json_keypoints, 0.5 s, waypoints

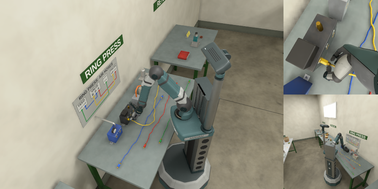R 467 -157 49, 70 27 -66, -42 -59 -69, 12, tips 18 28 106, 17 66 107, 7 43 73. Base. Camera 478 1004 1473, -8 -71 -70, -98 17 -7
{"arm": {"points": [382.7, -189.5, 128.1, 473.3, -147.7, 59.6, 459.9, -166.2, 37.9], "thumb": [17.7, 28.2, 106.1], "index": [17.5, 66.2, 107.3], "middle": [6.6, 43.4, 72.7]}, "base": [0.0, 0.0, 0.000]}

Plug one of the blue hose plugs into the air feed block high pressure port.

{"arm": {"points": [341.3, -234.2, 168.0, 424.9, -187.5, 93.6, 413.4, -212.4, 72.9], "thumb": [17.3, 26.6, 106.3], "index": [17.1, 67.6, 107.5], "middle": [6.6, 43.4, 74.7]}, "base": [0.2, 0.0, -0.001]}
